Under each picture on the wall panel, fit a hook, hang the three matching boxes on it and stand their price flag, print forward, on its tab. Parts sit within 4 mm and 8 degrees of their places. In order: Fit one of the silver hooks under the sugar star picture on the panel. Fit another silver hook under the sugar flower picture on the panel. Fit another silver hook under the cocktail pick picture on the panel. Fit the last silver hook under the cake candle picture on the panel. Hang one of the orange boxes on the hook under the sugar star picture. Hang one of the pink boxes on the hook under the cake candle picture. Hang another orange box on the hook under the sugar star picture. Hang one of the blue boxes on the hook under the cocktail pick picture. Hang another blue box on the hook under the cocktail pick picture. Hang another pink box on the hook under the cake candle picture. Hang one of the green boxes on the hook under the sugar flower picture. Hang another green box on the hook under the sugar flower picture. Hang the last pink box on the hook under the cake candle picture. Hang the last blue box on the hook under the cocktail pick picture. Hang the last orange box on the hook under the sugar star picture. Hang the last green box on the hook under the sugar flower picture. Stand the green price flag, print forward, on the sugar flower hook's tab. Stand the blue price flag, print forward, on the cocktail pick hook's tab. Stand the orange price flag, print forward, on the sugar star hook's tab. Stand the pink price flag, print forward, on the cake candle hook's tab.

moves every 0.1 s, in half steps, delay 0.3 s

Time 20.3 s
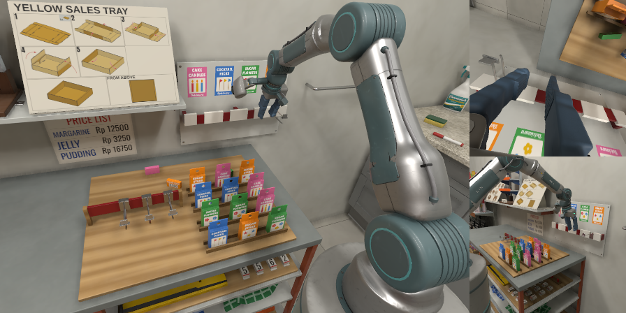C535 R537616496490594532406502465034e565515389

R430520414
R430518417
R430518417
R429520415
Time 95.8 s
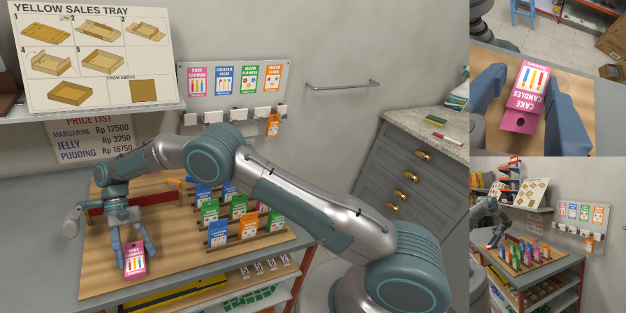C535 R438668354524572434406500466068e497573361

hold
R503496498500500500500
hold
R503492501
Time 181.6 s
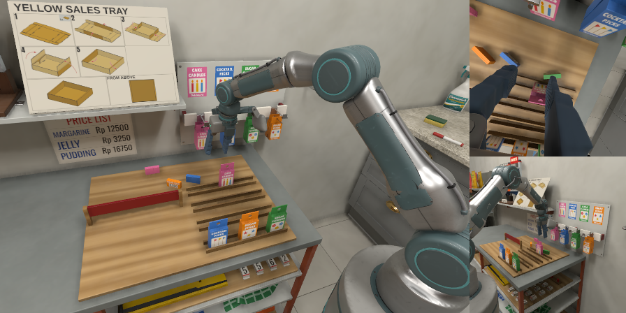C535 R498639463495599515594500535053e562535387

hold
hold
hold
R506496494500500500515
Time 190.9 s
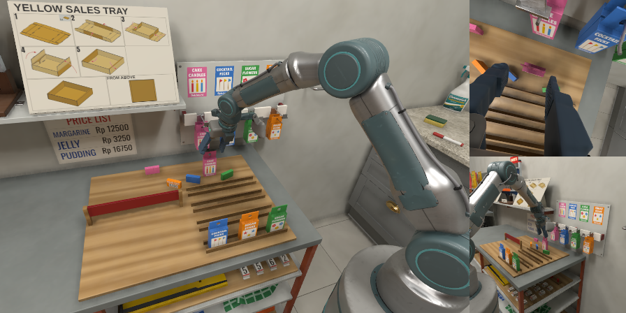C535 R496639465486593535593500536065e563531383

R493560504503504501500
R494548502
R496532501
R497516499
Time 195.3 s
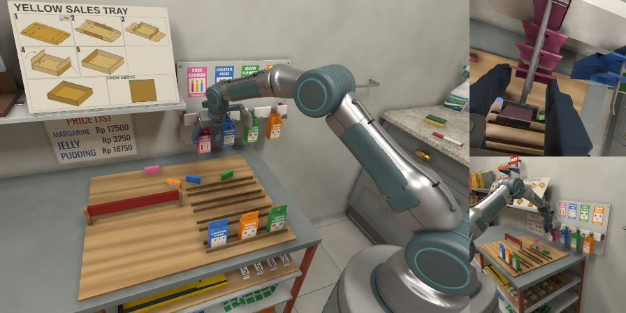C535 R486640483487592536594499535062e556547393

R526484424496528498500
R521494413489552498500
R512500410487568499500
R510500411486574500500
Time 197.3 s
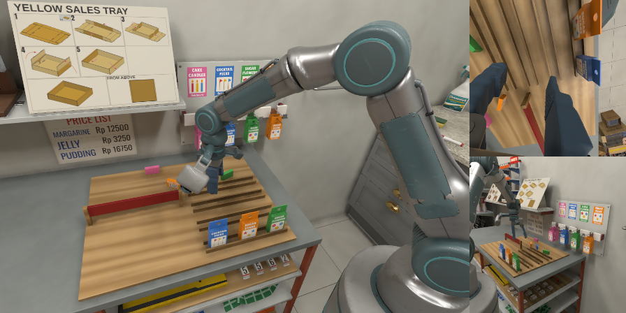C535 R494639402501600501477501403068e561520361

R504500420508572509500
R505498425508568509500
R504498442507554507500
R503498462505536504500
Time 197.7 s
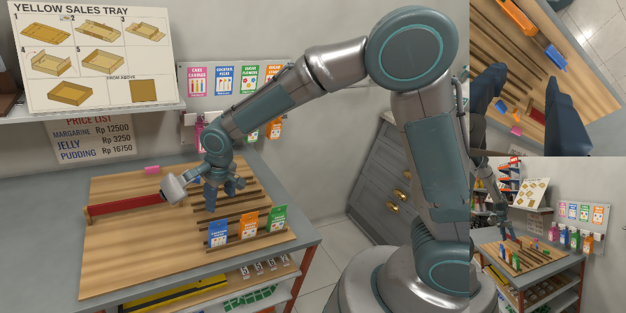C535 R494640384493599507429500430068e566514351

R502498482501518502500
hold
hold
hold
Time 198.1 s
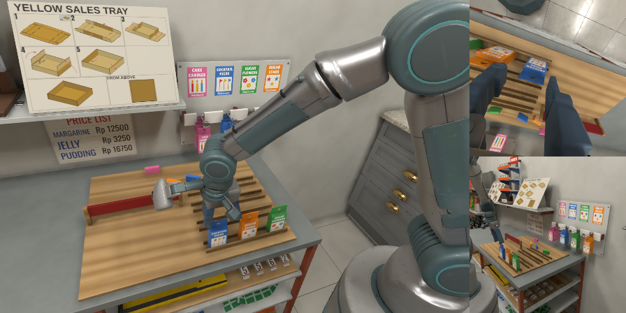C535 R494640372493598516408500461068e567512343

hold
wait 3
R504520502
R505542504
R503556505501500497500
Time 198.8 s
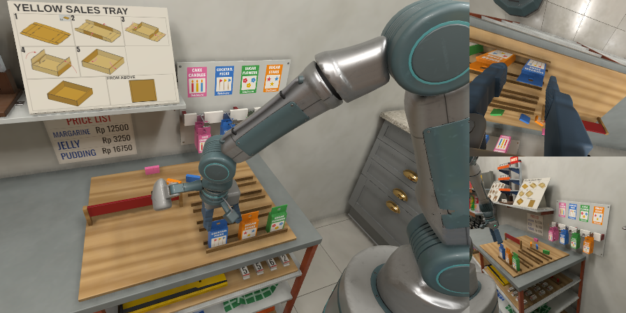C535 R494640371494598516406500466068e567512342

R503554505
R505544504
R509530503
R508516502
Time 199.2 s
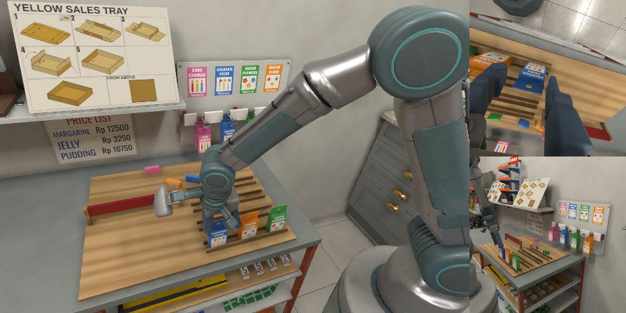C535 R494648372494599516406500466068e562515344

R506506501
R502500499
R502498499
hold
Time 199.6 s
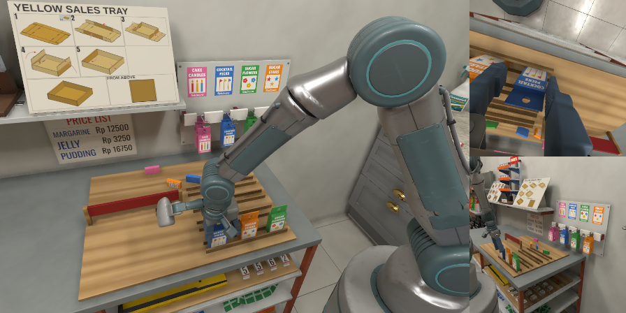C535 R495655372495599516406501466068e557518346

R503496501500500500485
hold
hold
R502498499
R502492499
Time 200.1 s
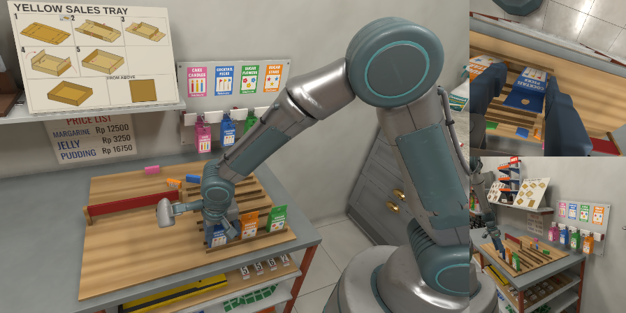C535 R495656373495599516406501466068e557518346

R503468501
R504444509
R505440540
R509450574
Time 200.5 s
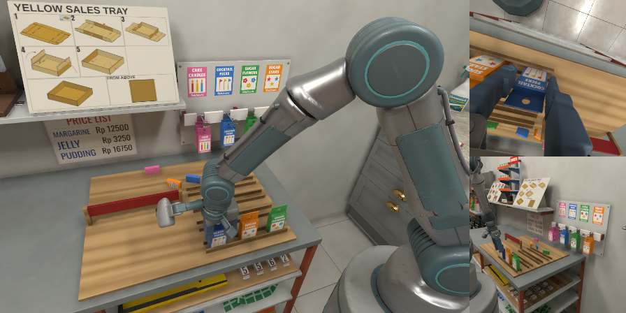C535 R495656373495599516406501466054e557518346

R512468598
R517482604501500502500
R518490606
R520490605
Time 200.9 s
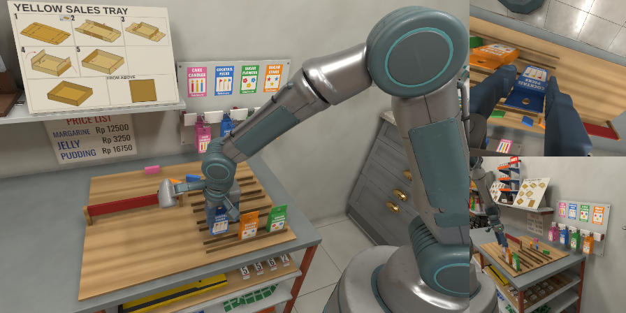C535 R495646378495599516406501465054e564514348

R518490606
R518490606
R518488606
R520488605
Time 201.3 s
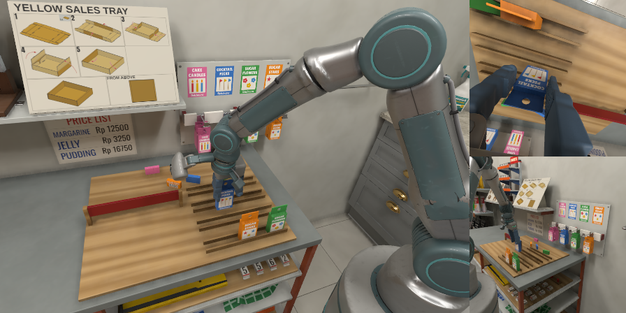C535 R499642401494599516406500465054e566516358

R520490605
R518490606
R518488606503500501500
R518488606
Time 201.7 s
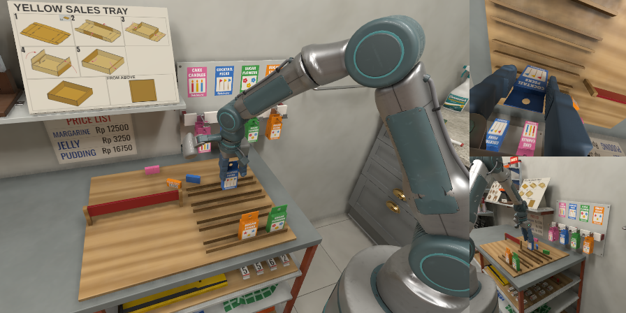C535 R503640427494599516406500465054e567520368

R514488604
R507490604
R502490600
R495490590
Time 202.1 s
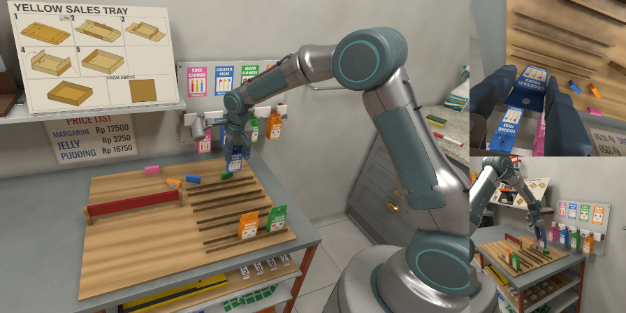C535 R506639450494599516406500465054e567526380

R492490563
R491494537
R496494515
hold
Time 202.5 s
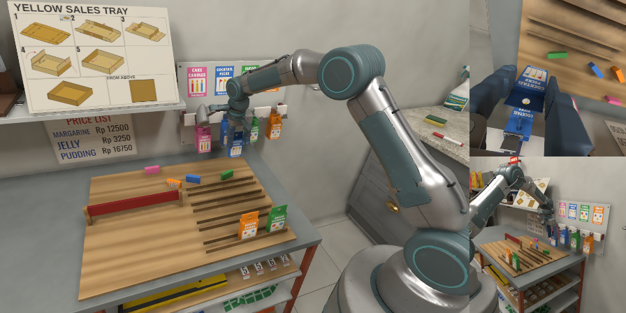C535 R507637472494599516406500465054e565537392

hold
hold
R502498499
hold
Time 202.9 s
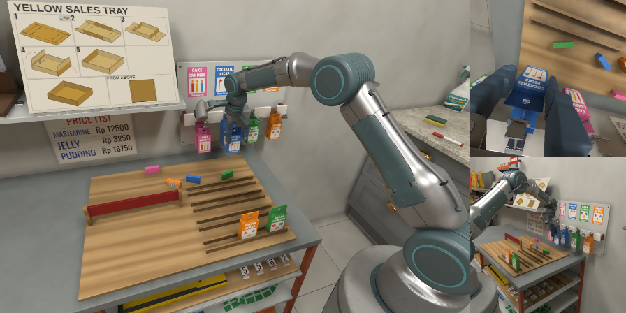C535 R505636477494598516406500465054e564540395

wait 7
R497500514
R490502528
R488504537502500499500
R488504537
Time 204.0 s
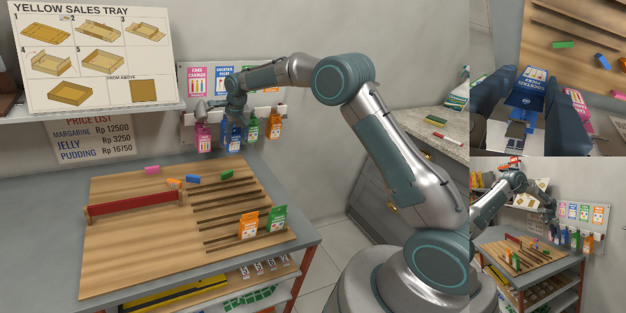C535 R505637477494598517406500465054e564540395

R492504527
R495504518
R498500508
hold
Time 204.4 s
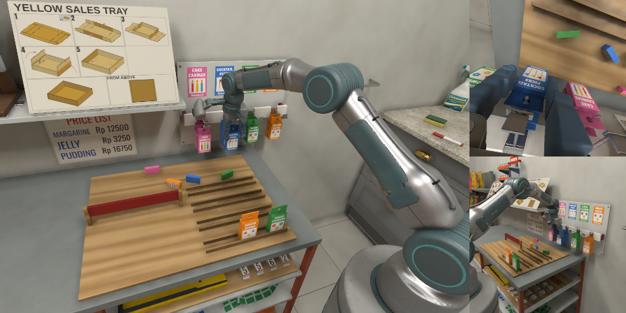C535 R503638485495598517406501465054e562548400

hold
R501496497501500502510
hold
hold
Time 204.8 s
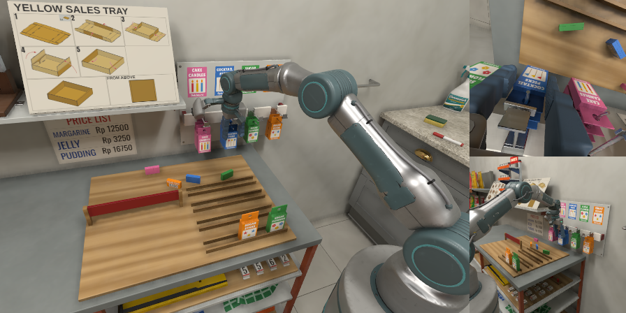C535 R502639487494598517406501465054e561552401

hold
R504498495
R509490474
R515482447500500500504
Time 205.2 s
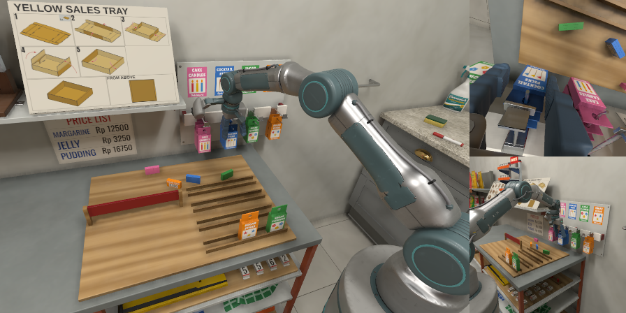C535 R502639487494598518406500465064e561551401

R519484420
R522494403
R520500397
R517500397497500499500
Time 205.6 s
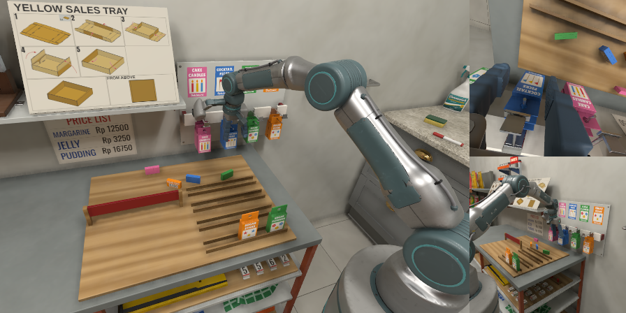C535 R503637480494598518406500465064e563545397

R516500398
R516502398
R517502397
R517500397
